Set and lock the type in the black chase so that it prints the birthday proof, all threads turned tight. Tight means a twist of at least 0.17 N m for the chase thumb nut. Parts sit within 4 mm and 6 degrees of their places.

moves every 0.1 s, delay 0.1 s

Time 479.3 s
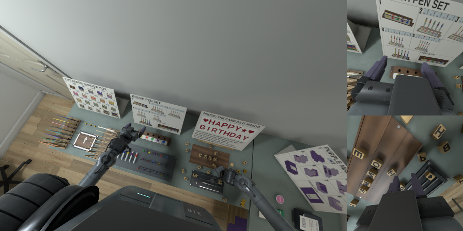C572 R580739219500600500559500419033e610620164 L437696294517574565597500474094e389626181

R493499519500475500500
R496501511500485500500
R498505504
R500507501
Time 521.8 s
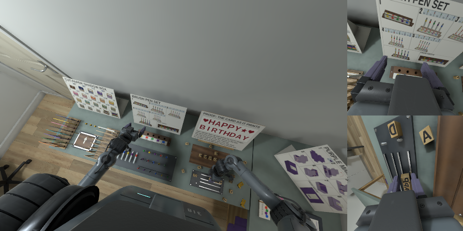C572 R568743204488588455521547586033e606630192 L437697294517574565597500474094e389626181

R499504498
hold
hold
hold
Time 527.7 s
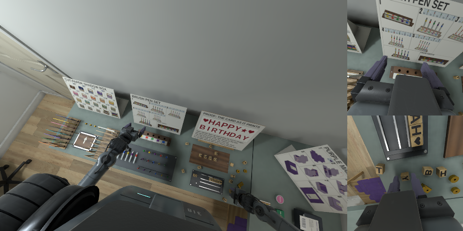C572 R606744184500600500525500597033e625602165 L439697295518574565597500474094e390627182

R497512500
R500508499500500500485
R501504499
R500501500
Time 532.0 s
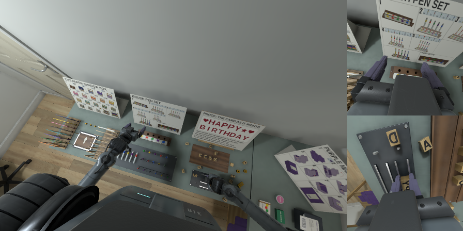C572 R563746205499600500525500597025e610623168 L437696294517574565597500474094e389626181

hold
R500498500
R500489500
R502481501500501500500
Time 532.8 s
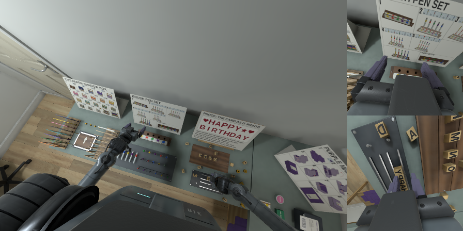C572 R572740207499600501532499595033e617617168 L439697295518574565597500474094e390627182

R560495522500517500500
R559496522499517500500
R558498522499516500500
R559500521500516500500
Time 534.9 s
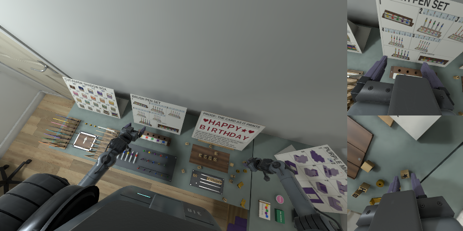C572 R640744232500600500584500554033e617619187 L437696294517574565597500474094e389626181

R500510500
R500508500500500500484
R500505500
hold
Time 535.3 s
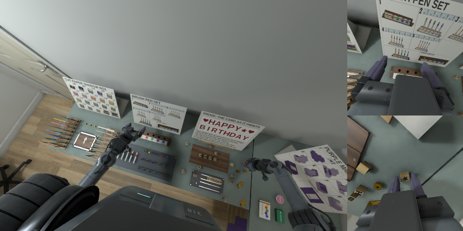C572 R642748232500600500584500554033e617622190 L439697295518574565597500474094e390627182

hold
hold
hold
R500498500
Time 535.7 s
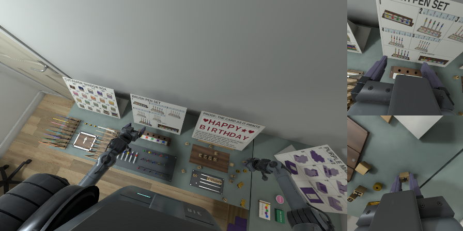C572 R640749231500600500584500555023e615622190 L437696294517574565597500474094e389626181

R500487500500500500491
R499477499500502500500
R489474496500511500500
R473478493500522500500
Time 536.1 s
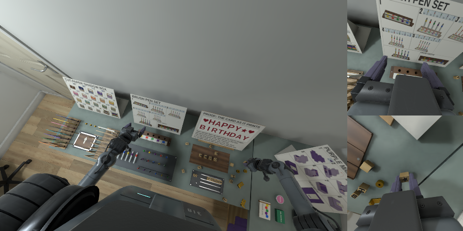C572 R640743231500600500584500554023e618618186 L437696294517574565597500474094e389626181

R458486488500533500500e504488471
R449492485500542501500
R445495484501546501500
R444497483500546500500
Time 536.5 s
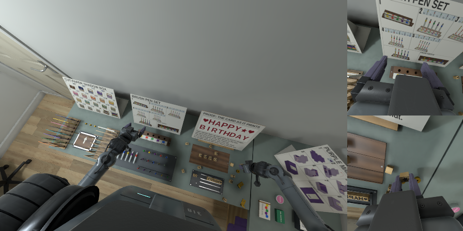C572 R629737228501600500598499518023e621613174 L439697295518574565596500474094e390627182

R444499483500546500500
R445499484500546500500
R445501483500546500500
R445502483501546500500
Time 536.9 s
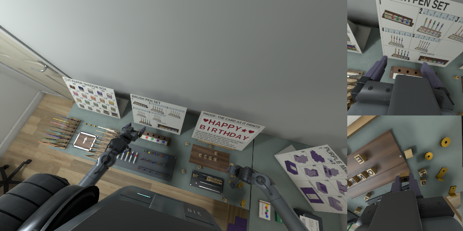C572 R601735219500600500581500442023e614616162 L439697295518574565597500474094e390627182

R445503483501546500500
R446504484500546500500e460515472
R448506485500543500500e459513475
R453506486500539500500e460510477
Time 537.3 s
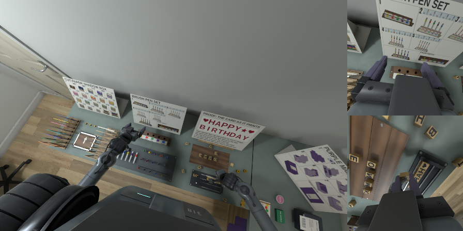C572 R577736212500600500524500403023e599623149 L439697294518574565597500474094e390627182

R464504488500530500500e469506482
R475502493501521500500
R488507497501510499500
R496514499500503500500
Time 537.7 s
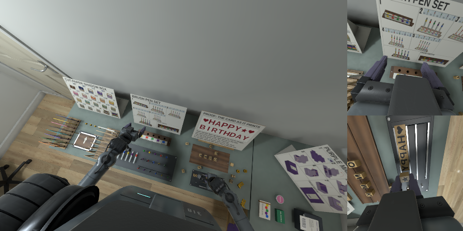C572 R561738207500600500477500403023e585627141 L439697295518574565597500474094e391627182

R500514501
R500509501
R500505499
hold
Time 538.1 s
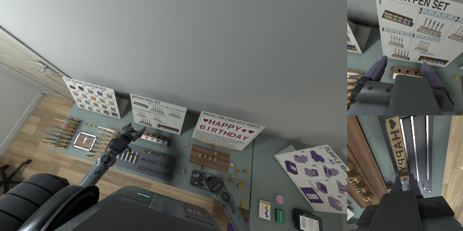C572 R558743206500600500474500403023e581629142 L437696294517574565597500474094e389626181

hold
hold
R501501500500500499500
R501503500
R500505500
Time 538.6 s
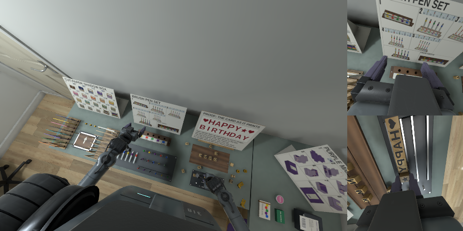C572 R558744206500600500474500403023e581629142 L437696294517574565597500474094e389626181

R500506500
R503506499
R506504498
hold
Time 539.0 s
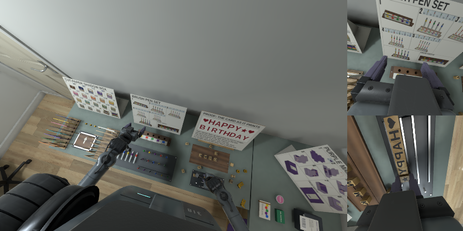C572 R558746206501600500474500403023e580630143 L437696294517574565597500474094e389626181

hold
hold
R501500500499500499510
hold
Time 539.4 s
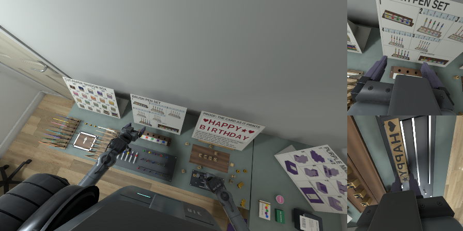C572 R559747206500600500474500403023e580630143 L437696294517574565597500474094e389626181

R501500500500500500500
hold
hold
hold
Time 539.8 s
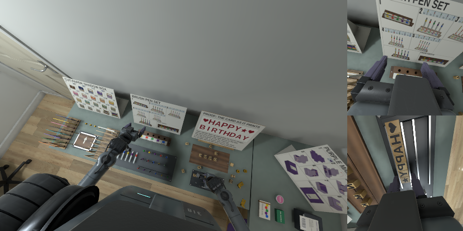C572 R562747206501600500474500403033e582630144 L439697295518574565597500474094e390627182

R500494500
R500484500e507492495
R507482502501500502500
R518487508502501505500
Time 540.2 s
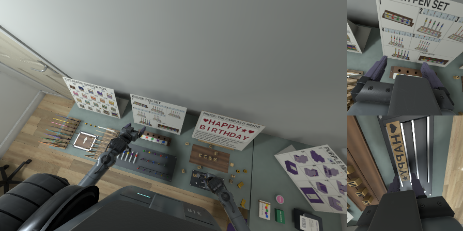C572 R559743206501600500474500403033e582628142 L437696294517574565597500474094e389626181

R531491514504502509500
R542491518505503513500e515499508
R550492520505504516500e523500517
R552494522506504517500e526502525
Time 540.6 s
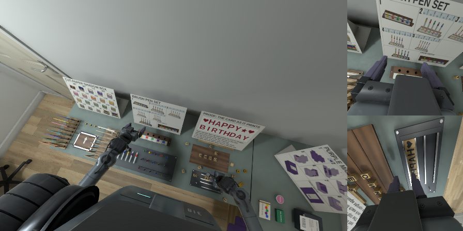C572 R572738211488599506472502404033e586626142 L437697294517574565597500474094e389627181

R551497522505503517500
R551500521505503516500
R549501521505503515500
R542504518504503514500
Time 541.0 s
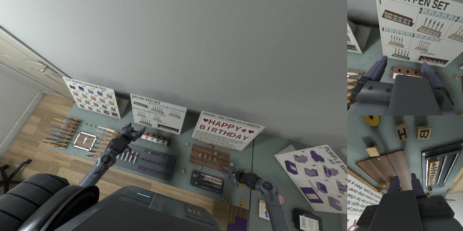C572 R595737221464592515466502406033e597628156 L437697294517574565597500474094e389626181

R536505516503503512500e526499556
R529504512502502509500e521496554
R523503507502501505500e512498547
R510505503
